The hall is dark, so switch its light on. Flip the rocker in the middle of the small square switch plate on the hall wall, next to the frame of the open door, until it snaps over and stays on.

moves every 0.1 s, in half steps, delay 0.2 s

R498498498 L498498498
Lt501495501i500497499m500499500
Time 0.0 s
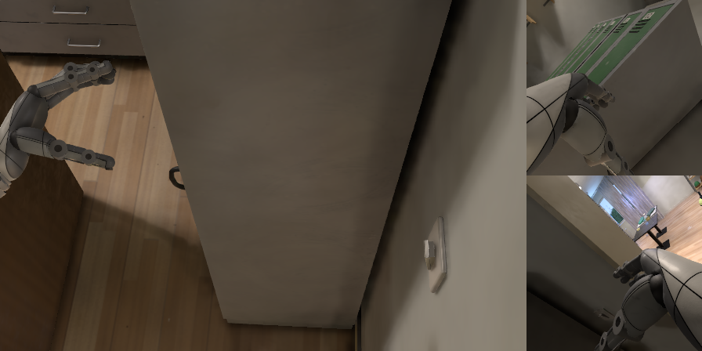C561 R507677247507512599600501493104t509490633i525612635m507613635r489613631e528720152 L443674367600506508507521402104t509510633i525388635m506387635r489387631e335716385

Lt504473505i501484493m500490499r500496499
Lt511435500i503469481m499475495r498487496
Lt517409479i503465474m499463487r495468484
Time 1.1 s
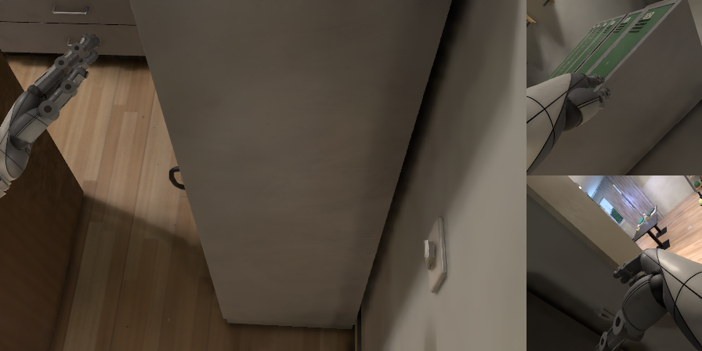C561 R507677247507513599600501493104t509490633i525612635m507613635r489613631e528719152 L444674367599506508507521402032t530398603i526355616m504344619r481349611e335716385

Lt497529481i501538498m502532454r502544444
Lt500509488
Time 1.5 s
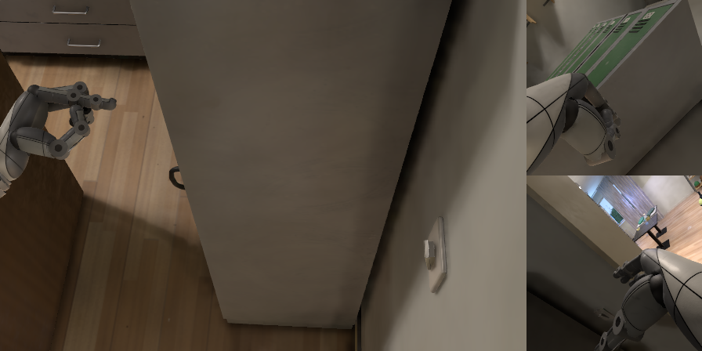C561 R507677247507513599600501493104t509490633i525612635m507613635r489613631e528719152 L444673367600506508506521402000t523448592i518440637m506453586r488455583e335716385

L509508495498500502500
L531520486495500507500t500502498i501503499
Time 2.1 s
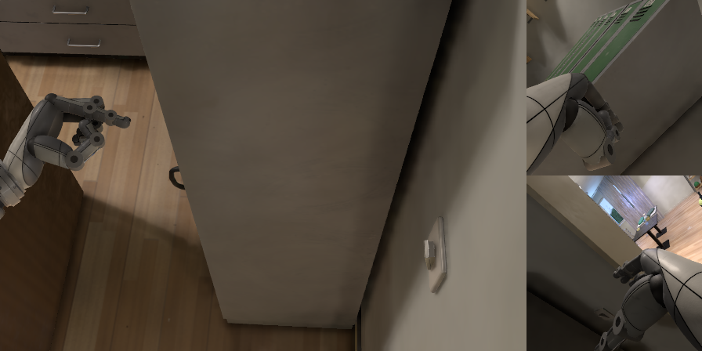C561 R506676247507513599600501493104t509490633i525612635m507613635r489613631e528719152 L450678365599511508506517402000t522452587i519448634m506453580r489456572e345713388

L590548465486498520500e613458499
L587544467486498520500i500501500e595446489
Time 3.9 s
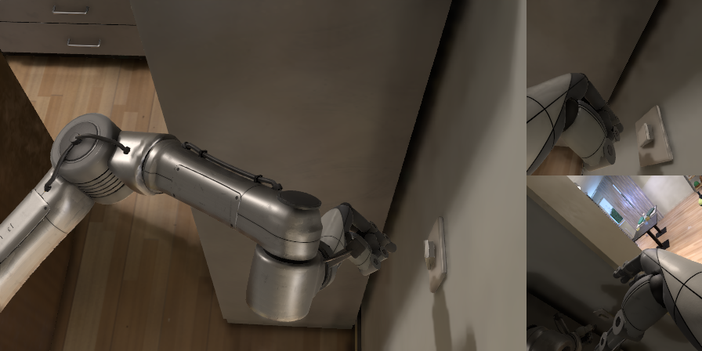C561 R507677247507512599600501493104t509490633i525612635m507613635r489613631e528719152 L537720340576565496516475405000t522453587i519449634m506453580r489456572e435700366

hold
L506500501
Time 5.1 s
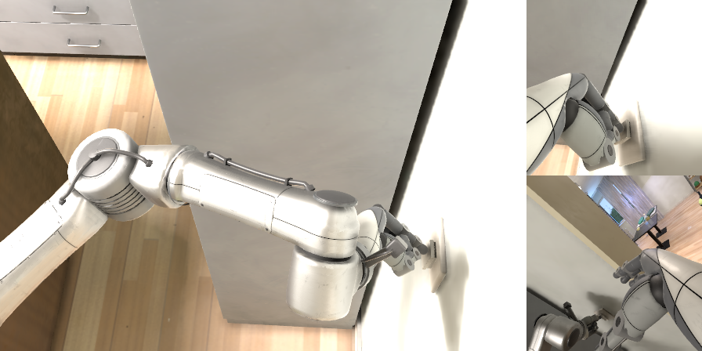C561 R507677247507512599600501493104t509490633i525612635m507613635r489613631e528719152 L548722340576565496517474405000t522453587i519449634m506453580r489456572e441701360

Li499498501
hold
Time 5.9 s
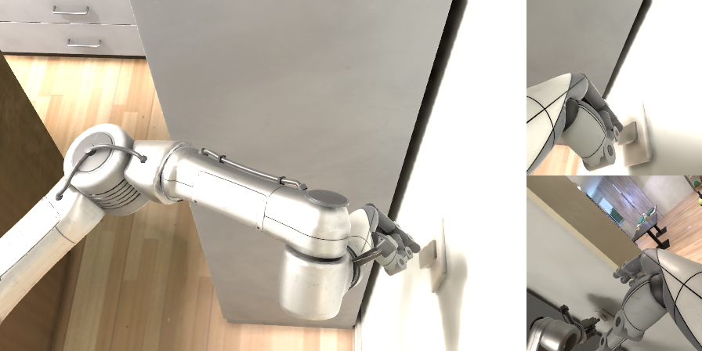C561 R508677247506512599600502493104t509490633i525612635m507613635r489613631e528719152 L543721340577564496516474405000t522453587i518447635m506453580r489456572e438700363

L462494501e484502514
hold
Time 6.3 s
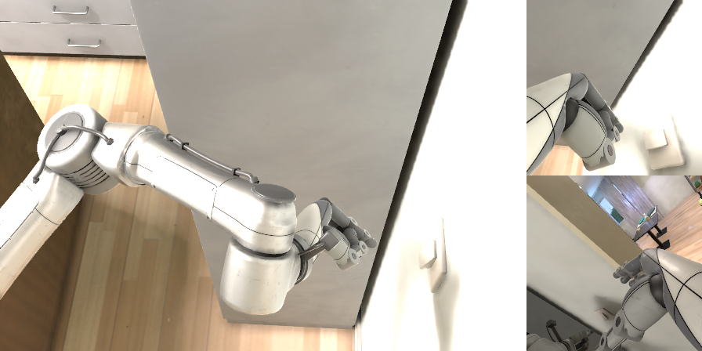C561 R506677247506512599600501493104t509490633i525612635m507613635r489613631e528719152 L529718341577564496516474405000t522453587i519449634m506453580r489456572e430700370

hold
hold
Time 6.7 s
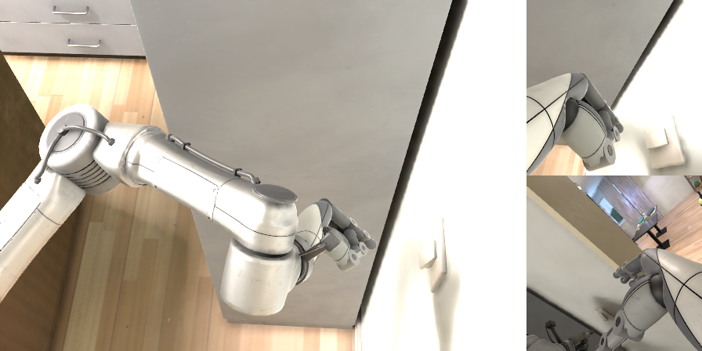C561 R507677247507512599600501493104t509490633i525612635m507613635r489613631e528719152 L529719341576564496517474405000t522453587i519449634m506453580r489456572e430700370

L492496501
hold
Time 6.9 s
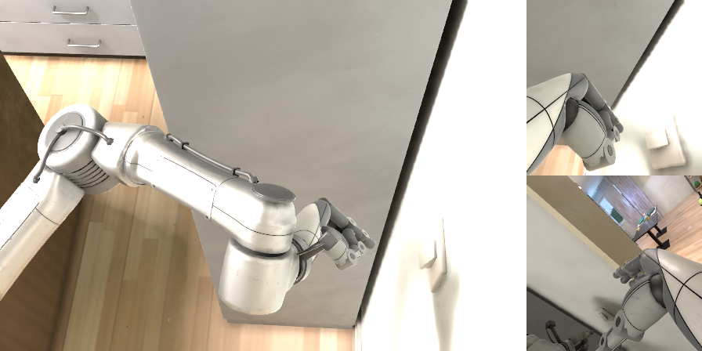C561 R507677247507512599600501493104t509490633i525612635m507613635r489613631e528719152 L529719341577564496517474405000t522453587i519449634m506453580r489456572e430700370

hold
hold
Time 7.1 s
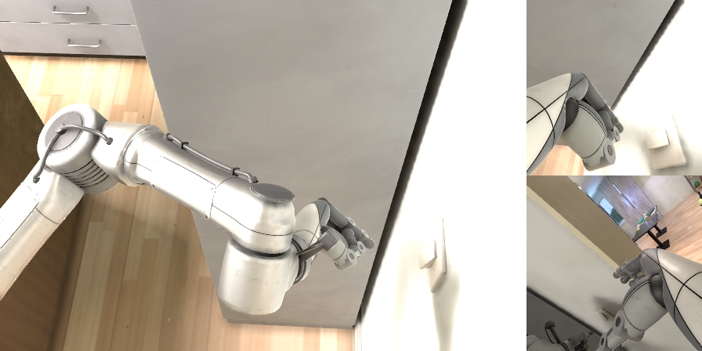C561 R507677247507512599600501493104t509490633i525612635m507613635r489613631e528719152 L528718341576564496517474405000t522453587i519449634m506453580r489456572e429700370

hold
Lt500499501i500496501
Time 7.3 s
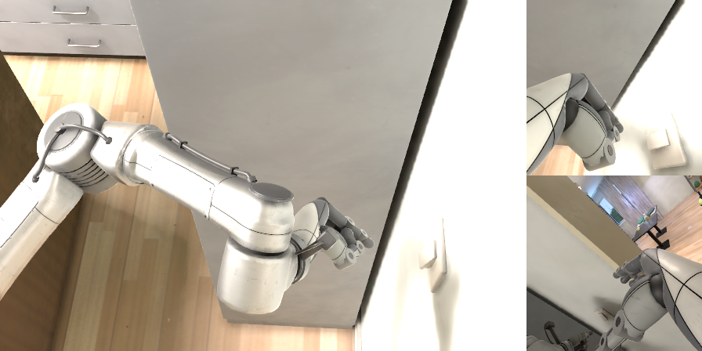C561 R507677247507512599600501493104t509490633i525612635m507613635r489613631e528719152 L528718341576564496517474405000t522453587i519449634m506453580r489456572e429700370

Lt499499513i499485504m500499510r500501504
Lt494514538i500463505m499491531r499501522
Lt489543544i504448501m499462548r498476551
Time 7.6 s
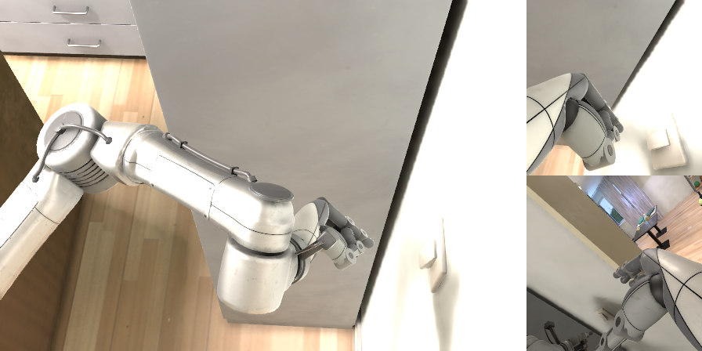C561 R507677247507512599600501493104t509490633i525612635m507613635r489613631e528719152 L528718341576564496517474405000t522452588i519448634m506453581r489456572e429700370

Lt488554529i506457497m500440540r498447553
Lt493537509i506474496m501448519r500436531
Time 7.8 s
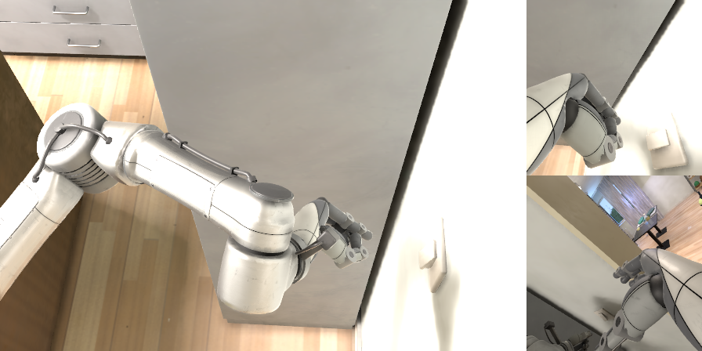C561 R507677247507512599600501493104t509490633i525612635m507613635r489613631e528719152 L528718341576564496517474405000t521453605i518433638m506452595r489459580e429700370

Lt497517499i503487497m501474504r501456507
Lt499507498m501490500
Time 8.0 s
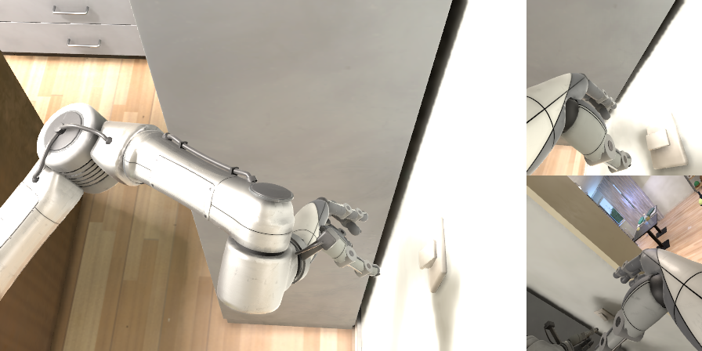C561 R507677247507512599600501493104t509490633i525612635m507613635r489613631e528719152 L528718341576564496517474405067t512491635i522400638m505416632r487433625e429700370

Lr501493498
hold
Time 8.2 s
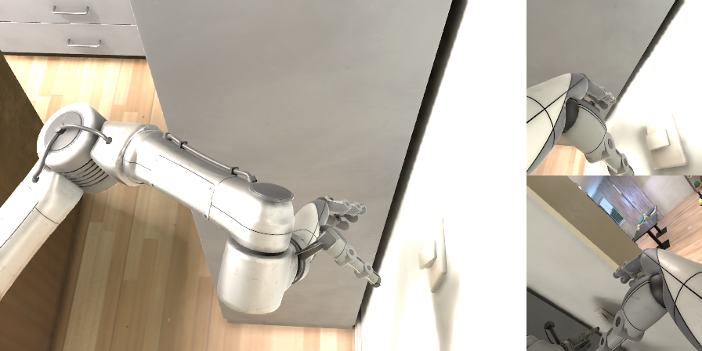C561 R507677247507512599600501493104t509490633i525612635m507613635r489613631e528719152 L528718341576564496517474405101t509507634i525390636m506390636r488391633e429700370

hold
Lr500499500
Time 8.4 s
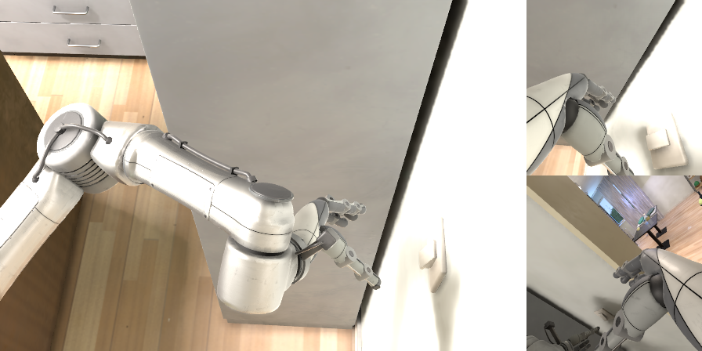C561 R507677247507512599600501493104t509490633i525612635m507613635r489613631e528719152 L528718341576564496517474405104t509510633i525389635m507387636r489388631e429700370

hold
hold
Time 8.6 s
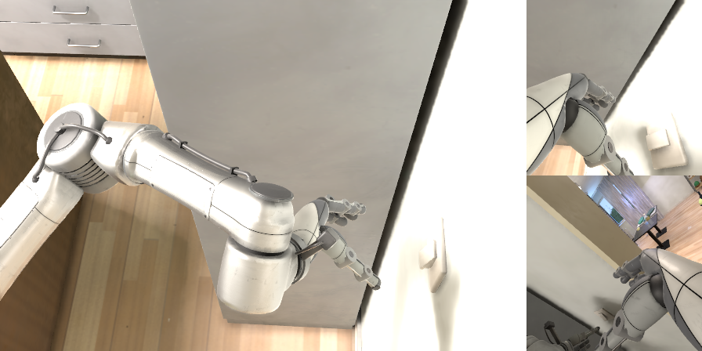C561 R507677247507512599600501493104t509490633i525612635m507613635r489613631e528719152 L528718341576564496517474405104t509510633i525389635m507387636r489387631e429700370

hold
hold
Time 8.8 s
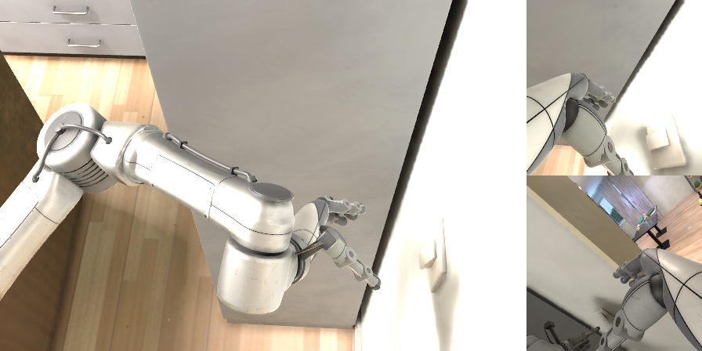C561 R507677247507512599600501493104t509490633i525612635m507613635r489613631e528719152 L528718341576564496517474405104t509510633i525389635m507387636r489387631e429700370

hold
hold
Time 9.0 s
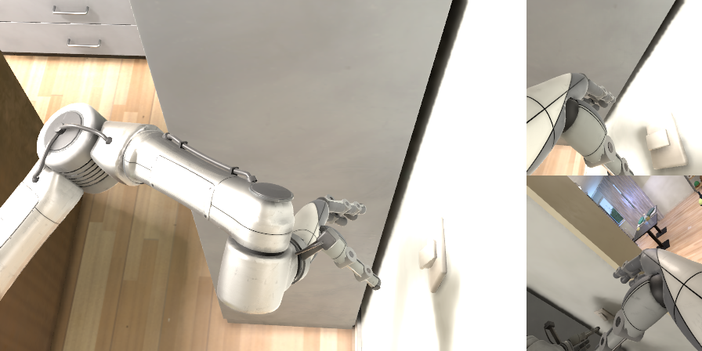C561 R507677247507512599600501493104t509490633i525612635m507613635r489613631e528719152 L528718341576564496517474405104t509510633i525389635m507387636r489387631e429700370

hold
hold
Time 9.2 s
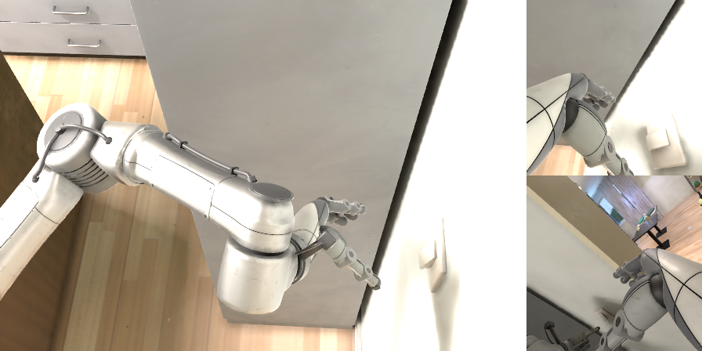C561 R507677247507512599600501493104t509490633i525612635m507613635r489613631e528719152 L528718341576564496517474405104t509510633i525389635m507387636r489387631e429700370

done
